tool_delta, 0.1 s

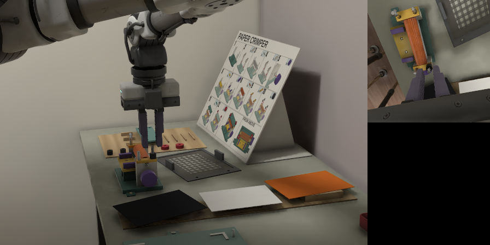R -75 366 1180, 0 100 1, 97 0 23, 18. Base. Camera 1191, -1 27 96, 100 3 0

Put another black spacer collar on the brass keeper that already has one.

R519500484500499500505 B500500500
